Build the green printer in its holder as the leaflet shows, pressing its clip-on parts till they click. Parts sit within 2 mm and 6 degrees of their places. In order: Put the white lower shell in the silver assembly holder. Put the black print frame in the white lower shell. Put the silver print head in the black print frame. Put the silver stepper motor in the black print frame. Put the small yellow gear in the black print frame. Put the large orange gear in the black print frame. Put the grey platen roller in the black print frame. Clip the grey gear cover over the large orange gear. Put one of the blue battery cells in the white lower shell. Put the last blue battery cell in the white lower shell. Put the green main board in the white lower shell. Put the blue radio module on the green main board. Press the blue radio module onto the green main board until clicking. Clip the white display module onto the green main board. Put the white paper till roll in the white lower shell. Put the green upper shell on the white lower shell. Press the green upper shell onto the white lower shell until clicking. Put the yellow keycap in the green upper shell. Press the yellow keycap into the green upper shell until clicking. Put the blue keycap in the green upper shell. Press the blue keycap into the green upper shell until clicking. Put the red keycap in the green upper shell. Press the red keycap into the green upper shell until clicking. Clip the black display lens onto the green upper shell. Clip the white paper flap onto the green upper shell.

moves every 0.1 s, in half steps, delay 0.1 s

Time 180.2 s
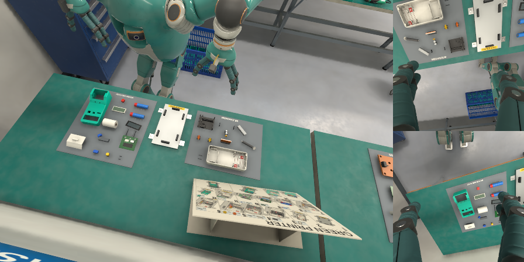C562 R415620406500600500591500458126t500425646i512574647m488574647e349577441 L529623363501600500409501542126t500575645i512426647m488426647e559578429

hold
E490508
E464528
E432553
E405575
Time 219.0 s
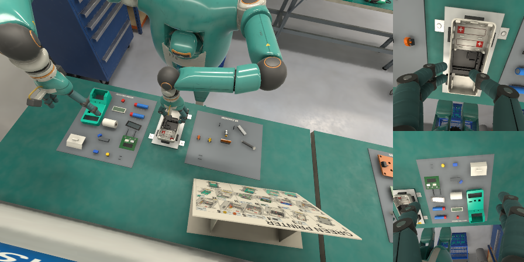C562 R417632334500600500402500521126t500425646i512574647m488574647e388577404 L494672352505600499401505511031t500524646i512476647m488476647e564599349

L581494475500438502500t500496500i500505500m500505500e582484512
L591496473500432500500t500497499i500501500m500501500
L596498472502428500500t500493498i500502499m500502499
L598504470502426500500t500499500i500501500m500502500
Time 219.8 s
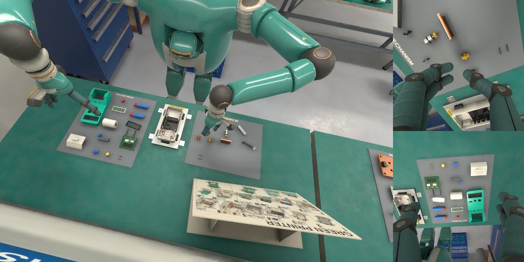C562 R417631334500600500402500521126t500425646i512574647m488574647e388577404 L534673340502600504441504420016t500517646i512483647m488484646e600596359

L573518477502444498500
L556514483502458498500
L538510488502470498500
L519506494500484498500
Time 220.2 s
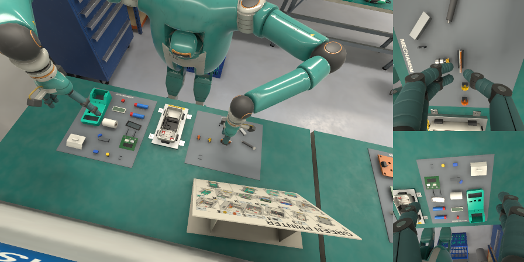C562 R417631334500600500402500521126t500425646i512574647m488574647e388577404 L549677335501600506476506403016t500517646i512483647m488484646e610595366

L505502497500496500500
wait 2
L500500500
hold
L500508500
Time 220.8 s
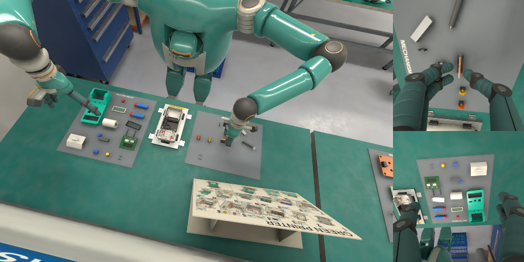C562 R417631334500600500402500521126t500425646i512574647m488574647e388577404 L551677335501600506480506402016t500517646i512483647m488484646e611596367

L500524500
L500530498500498498500
L500526498
L498518500500500500500t500495500i500505500m500505500
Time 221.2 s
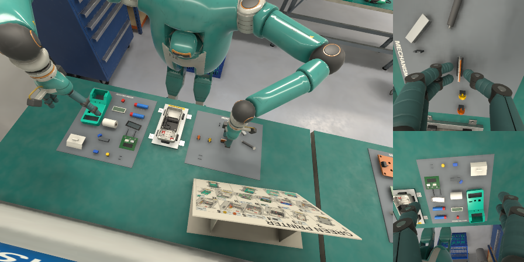C562 R417631334500600500402500521126t500425646i512574647m488574647e388577404 L551681335502600506480506402016t500517646i512483647m488484646e611598366

hold
Lt500495500i500505500m500505500
Lt500495500i500505500m500505500
Lt500495500i500505500m500505500
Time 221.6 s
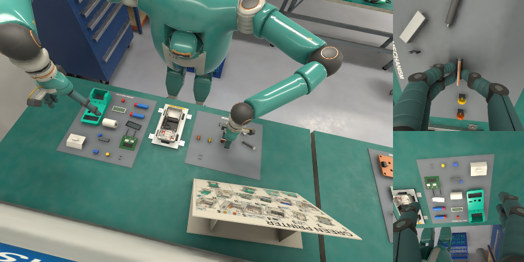C562 R417631334500600500402500521126t500425646i512574647m488574647e388577404 L550684335502600506480506402007t500512646i512488647m488489647e610599365

Lt500495500i500505500m500505500
Lt500499500i500501500m500501500
L500498500t500496497i500503498m500503498
L500494500t500492496i500505497m500505497
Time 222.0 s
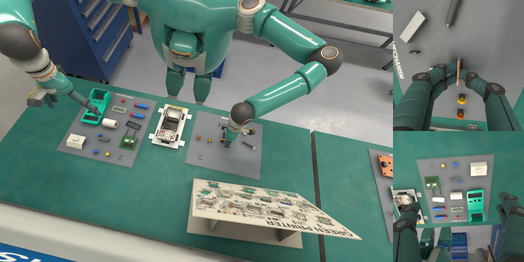C562 R417631334500600500402500521126t500425646i512574647m488574647e388577404 L550684335502600506480506402001t500509647i512491647m488491647e610599365

L500488500
L500486500t500493497
L500484500m500505498
L500482500
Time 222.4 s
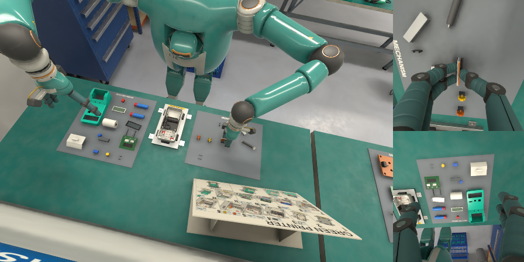C562 R417631334500600500402500521126t500425646i512574647m488574647e388577404 L550681335502600506480506402000t500508645i512491646m488492646e611598366

L500478500
L500482500
hold
hold
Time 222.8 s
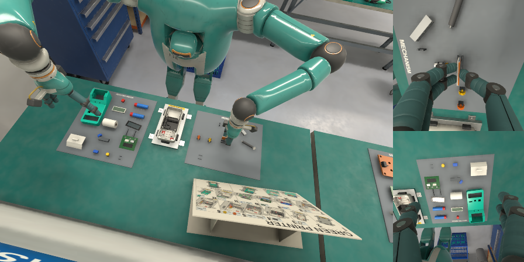C562 R417631334500600500402500521126t500425646i512574647m488574647e388577404 L550677335502600506480506402000t500509645i512491646m488492646e611596366

hold
L483494506
L460488514
L437484523e467494476
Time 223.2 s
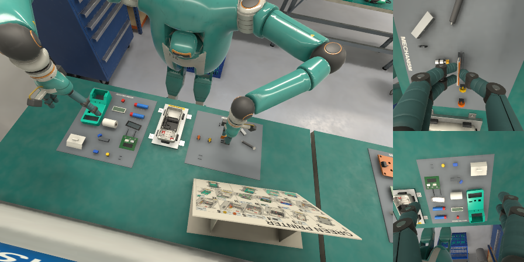C562 R417631334500600500402500521126t500425646i512574647m488574647e388577404 L548676336502600506480506402000t500509645i512491646m488492646e610596366

L420482529500502500500e453492469
L407484535e437498462
L396486540e427502460
L390490541e414506460
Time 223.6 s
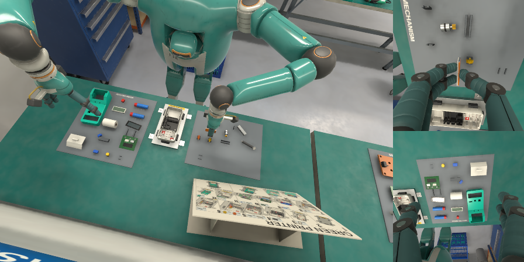C562 R417632334500600500402500521126t500425646i512574647m488574647e388577404 L529673343502600506480506402000t500509645i512491646m488492646e600595359

L390494539e407506464
L395502538e404508471
L401502534500502502500
L412500530
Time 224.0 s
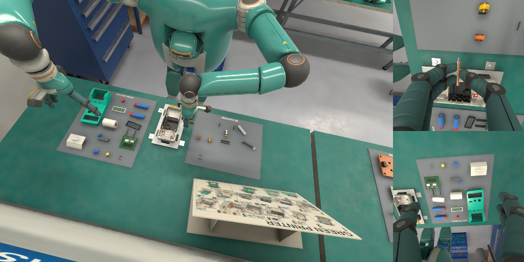C562 R417631334500600500402500521126t500425646i512574647m488574647e388577404 L505672351502600506479506402000t500509645i512491646m488492646e579597351

L430504527
L455512517
L477520509
L492516502
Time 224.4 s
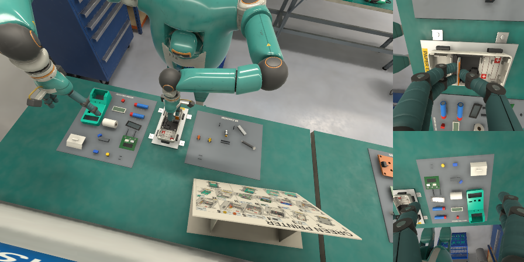C562 R417632334500600500402500521126t500425646i512574647m488574647e388577404 L492674356502600506479506402000t500509645i512491646m488492646e564599349

L498504500
L500500500
hold
hold
L500502500
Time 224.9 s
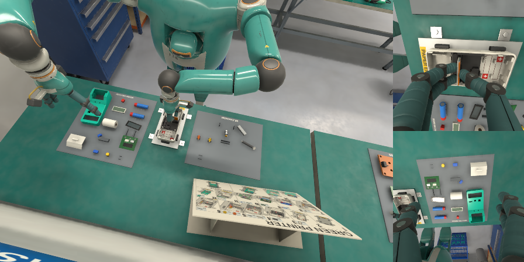C562 R417631334500600500402500521126t500425646i512574647m488574647e388577404 L491675356501600506479506402000t500509645i512491646m488492646e563600349

hold
L500504500500500498500
L500506500
L500510500
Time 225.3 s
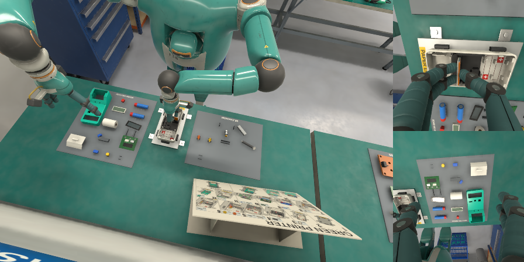C562 R417631334500600500402500521126t500425646i512574647m488574647e388577404 L491676356502600506479506402000t500509645i512491646m488492646e563600349

L500514500
L500516500
L500516500
L500514500
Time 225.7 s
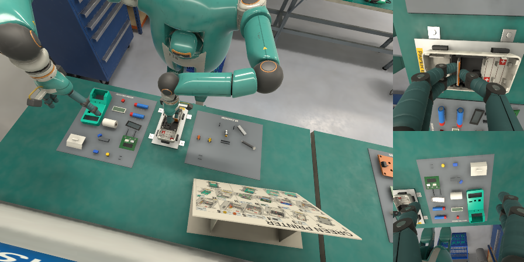C562 R417631334500600500402500521126t500425646i512574647m488574647e388577404 L491679356502600506479506402000t500508645i512491646m488492646e562602349

L500512500
L502510500
hold
hold
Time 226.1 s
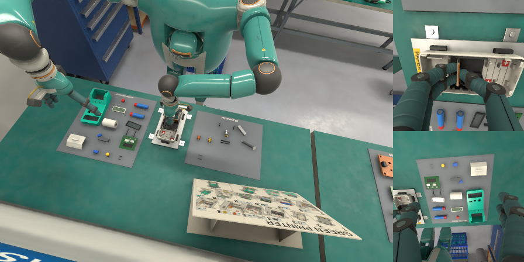C562 R417632334500600500402500521126t500425646i512574647m488574647e388577404 L491681356502600506479506402000t500508645i512491646m488492646e562604349

hold
Lt500493497i500506498m500506497
Lt500494498i500505498m500505498
Lt500498499i500502499m500502499
Lt500501500i500499500m500499500
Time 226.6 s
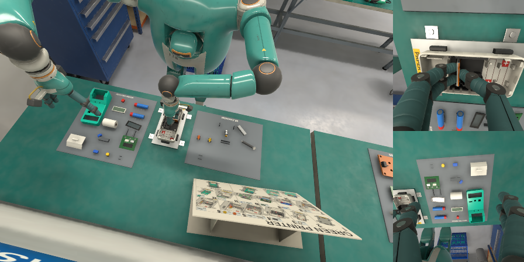C562 R417631334500600500402500521126t500425646i512574647m488574647e388577404 L491681356502600506479506402000t500508645i512491646m488492646e562604349

Lt500502500i500498500m500498500
Lt500503500i500497500m500497500
Lt500504500i500496500m500496500
Lt500505500i500496500m500496500
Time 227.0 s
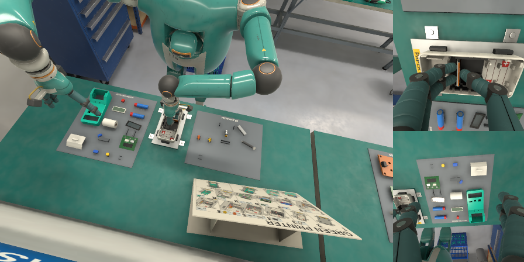C562 R417631334500600500402500521126t500425646i512574647m488574647e388577404 L491681356502600506479506402005t500511645i512488647m488489646e562604349

Lt500504500
Lm500498500
hold
hold
L500496500
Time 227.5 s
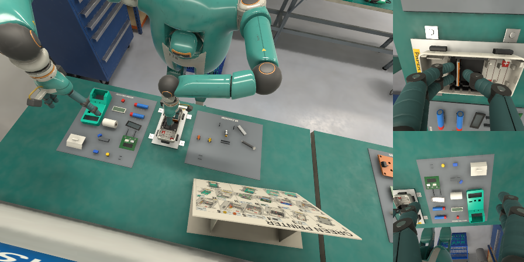C562 R417631334500600500402500521126t500425646i512574647m488574647e388577404 L491681356502600506479506402013t500516645i512485647m488485646e562604349

L500492500
L500486500
L500482500t500504500i500496500m500496500
L510478498
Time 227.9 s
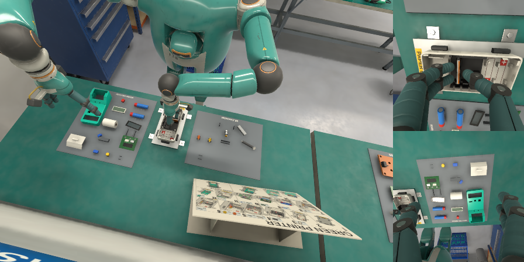C562 R417631334500600500402500521126t500425646i512574647m488574647e388577404 L491679356502600505479506402014t500516645i512485647m488485646e562603349

L528476496t500504500
L555482489
L580492484502502502500
L600498482e598486519
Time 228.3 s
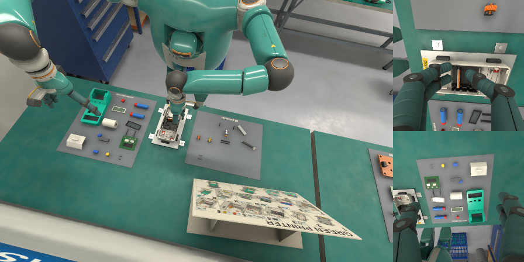C562 R417631334500600500402500521126t500425646i512574647m488574647e388577404 L500674354502600505479506403022t500520646i512481647m488482646e569599349

L612500479502502500500e606482527
L616502478502502500500
L614504479502502500500
L610506478500502500500
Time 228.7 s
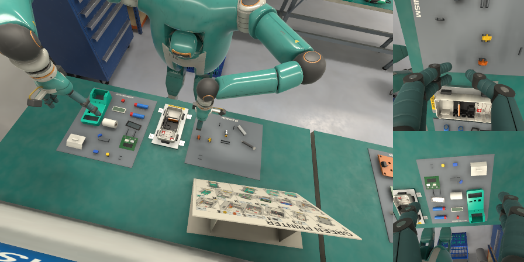C562 R417632334500600500402500521126t500425646i512574647m488574647e388577404 L525675350501600507477507403022t500520646i512481647m488481646e592597355

L604514479500502500500
L588516482
L573514485502502500500
L555512489e530490527
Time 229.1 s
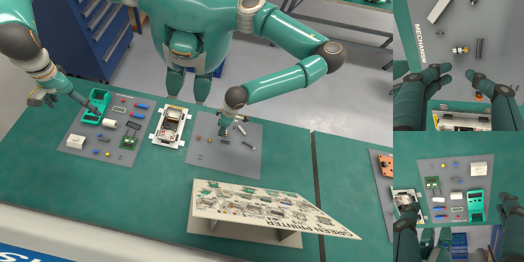C562 R417631334500600500402500521126t500425646i512574647m488574647e388577404 L546677346501600508476508403022t500520646i512481647m488481646e611596366

L539508492
L522504496
hold
hold
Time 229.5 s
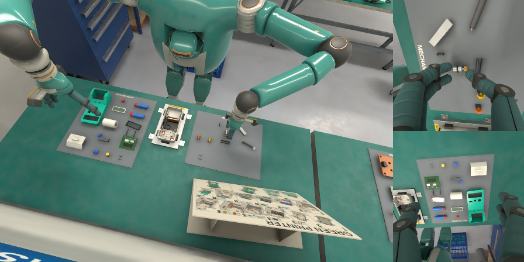C562 R417632334500600500402500521126t500425646i512574647m488574647e388577404 L554679344501600508475508404022t500520646i512481647m488481646e616594370

L498498498
hold
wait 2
L498500500
hold
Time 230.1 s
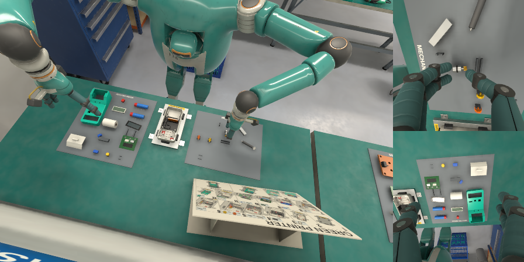C562 R417631334500600500402500521126t500425646i512574647m488574647e388577404 L553679344501600508475508403022t500520646i512481647m488481646e616594370

hold
hold
L500512498500502500500
L500524498500504500500
L502524500
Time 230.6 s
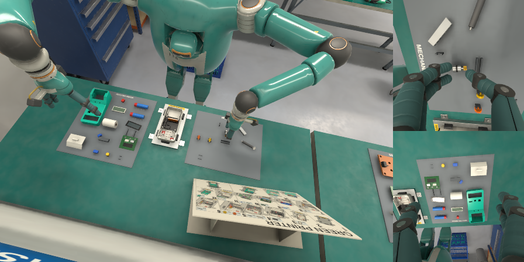C562 R417631334500600500402500521126t500425646i512574647m488574647e388577404 L553680344501600508475508404022t500520646i512481647m488481646e615595370

L502518500t500496500i500504500m500504500
Lt500495500i500505500m500505500
Lt500495500i500505500
L500500500t500495500i500505500m500499500
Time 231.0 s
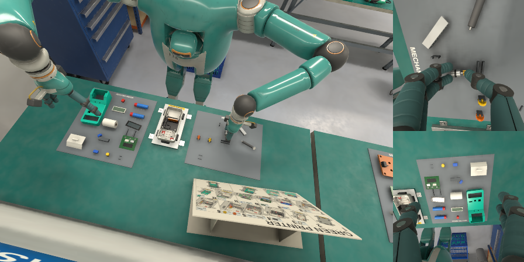C562 R417631334500600500402500521126t500425646i512574647m488574647e388577404 L553684344501600508473508404017t500517646i512484647m488484647e615597369

Lt500495500i500505500
Lt500500499i500505500
Lt500501500i500505500
Li500506500
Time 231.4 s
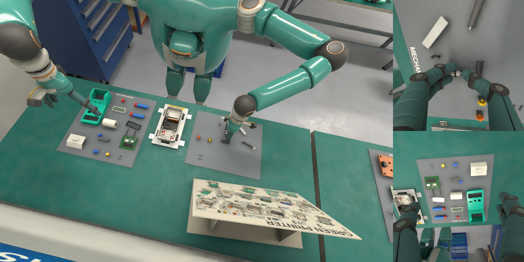C562 R417631334500600500402500521126t500425646i512574647m488574647e388577404 L553684344501600508473508404011t500513646i512489647m488483647e615597369

Lt500499500i500501500m500501500
Lt500496498i500502498m500504499
Lt500494498i500503498m500505499
L500498500t500494498
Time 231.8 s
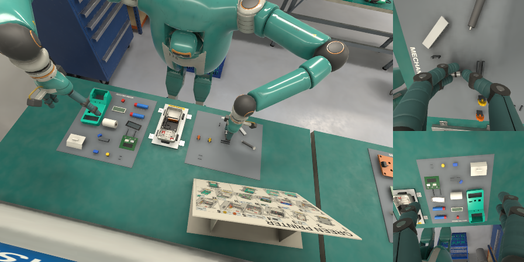C562 R417631334500600500402500521126t500425646i512574647m488574647e388577404 L553684344501600508473508404009t500514645i512493646m488483647e615597369

L500496500t500494498i500503499m500505498
L500492500m500506498
L500488500
L500484500
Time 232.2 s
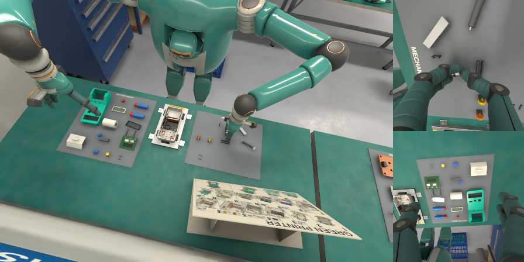C562 R417632334500600500402500521126t500425646i512574647m488574647e388577404 L553683344501600508473508404005t500512645i512497645m488483647e615596369

L500482500
L500480500
L500480500
L500488500
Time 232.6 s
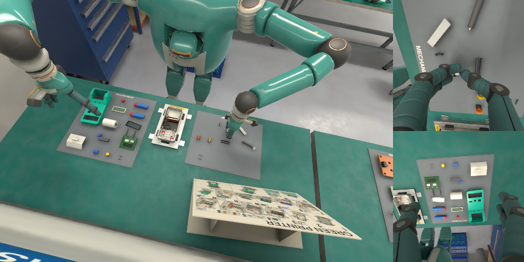C562 R417631334500600500402500521126t500425646i512574647m488574647e388577404 L553679344501600508473508404005t500512645i512497645m488483647e615595370

L500496500
hold
hold
L480494502498514500500
L458490502498528500500
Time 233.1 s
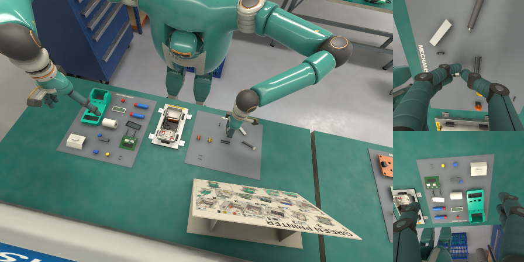C562 R417631334500600500402500521126t500425646i512574647m488574647e388577404 L553677344501600508473508404005t500512645i512497645m488483647e616594370

L435486503498542500500
L419482504498554500500
L407482505498564500500e425500450
L401486506498568500500e412498450
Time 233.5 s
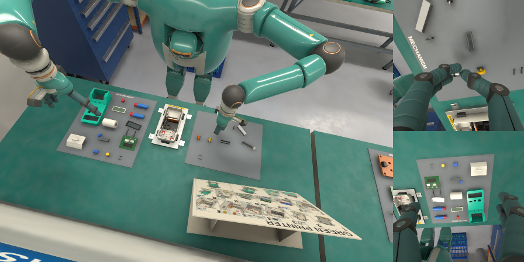C562 R417631334500600500402500521126t500425646i512574647m488574647e388577404 L540674345503600506445507417005t500512645i512497645m488483647e607595363

L395488507498570500500
L395492505500570500500
L395498505500570500500
L397500505500568498500
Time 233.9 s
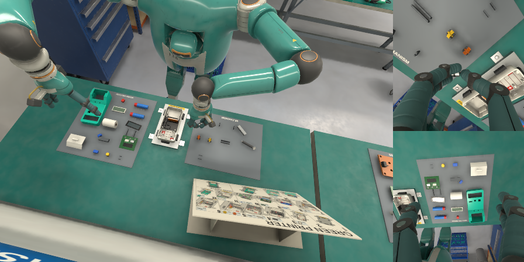C562 R417631334500600500402500521126t500425646i512574647m488574647e388577404 L517671346506600503410507456005t500512645i512497645m488483647e586596353

L397498505500568498500
L401500506500566498500
L413504505500558498500
L429506502500548498500e425502503
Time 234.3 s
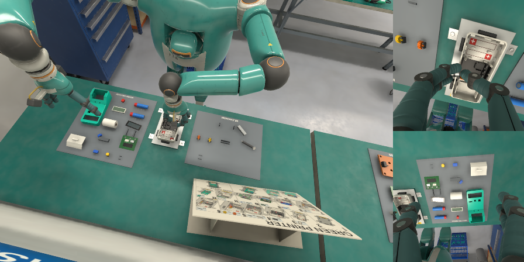C562 R417631334500600500402500521126t500425646i512574647m488574647e388577404 L494671347509600500401509507005t500512645i512497645m488483647e563599349

L453514501500532500500
L476520501500516500500
L494518501500506500500
L500506500
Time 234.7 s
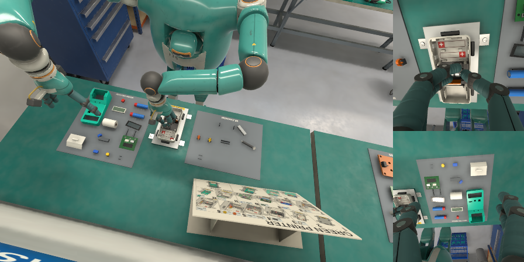C562 R417632334500600500402500521126t500425646i512574647m488574647e388577404 L483674348510599498406510532005t500512645i512497645m488483647e550600350

hold
hold
L500502500
hold
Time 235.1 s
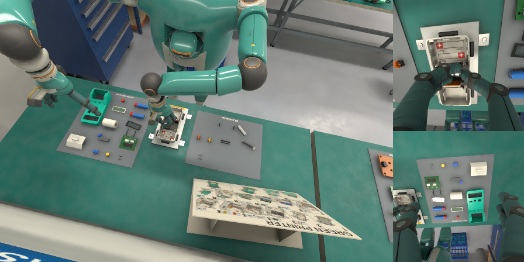C562 R417631334500600500402500521126t500425646i512574647m488574647e388577404 L483675348510599498406510533005t500512645i512497645m488483647e550601350

L500504500
L500506500
L500510500
L500512500
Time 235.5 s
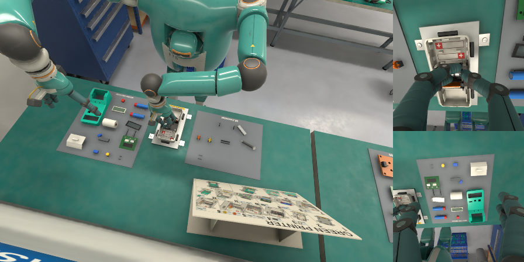C562 R417631334500600500402500521126t500425646i512574647m488574647e388577404 L483676348510599498406510533005t500512645i512497645m488483647e550601350

L500512500
L500510500
L500506500t500497499i500497501m500505499
Lt500501500i500492501m500503499
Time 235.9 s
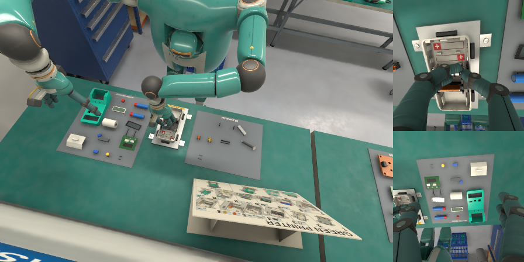C562 R417631334500600500402500521126t500425646i512574647m488574647e388577404 L483679348510599498406510533005t500512645i512497645m488483647e550603350

Lt500504501i500488502m500502500
Lt500505501
Lt500505501
hold
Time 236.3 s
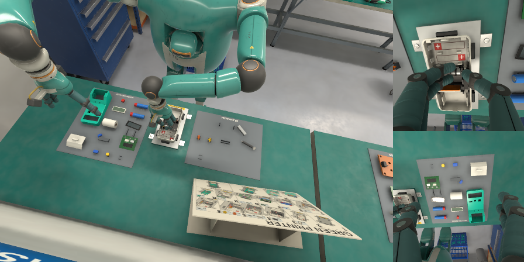C562 R417631334500600500402500521126t500425646i512574647m488574647e388577404 L483679347510599498406510533012t500514645i512486647m488484647e550603350

L498498500t500504501
L498492500t500505501
L498486500
L500482500
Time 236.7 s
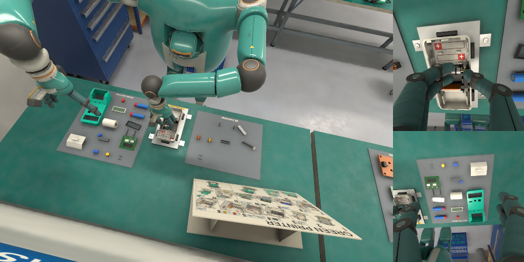C562 R417632334500600500402500521126t500425646i512574647m488574647e388577404 L483678348510600498406510533016t500518646i512485647m488485647e550603350

L500476500t500499500
L500474500
L500484500t500498500
hold
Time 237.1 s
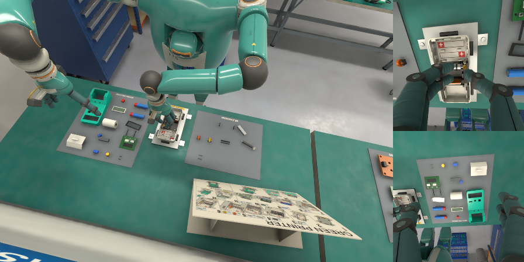C562 R417631334500600500402500521126t500425646i512574647m488574647e388577404 L483673348510600498406510533016t500518646i512485647m488485647e551600350

L500500500
hold
Li500499500m500499500
Lt500508503i500491503m500491503
Lt500527506i500473505m500473505
Lt500546503i500457503m500457503
Lt500544497i500454497m500453497
